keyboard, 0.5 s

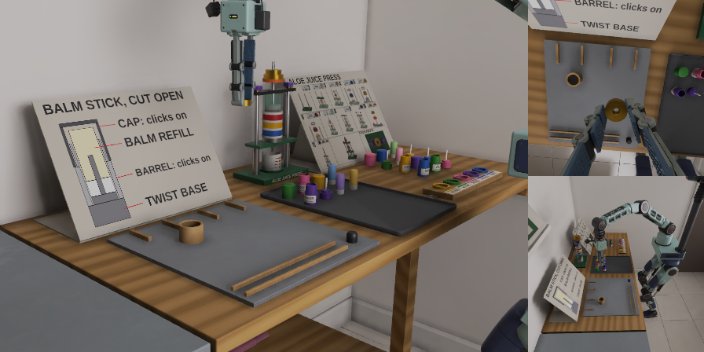R -41 155 1226, -1 100 -1, 38 1 93, 33. Base. Camera 441, 0 26 97, 100 -1 0

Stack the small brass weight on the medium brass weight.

> d22 r74 w92 x8
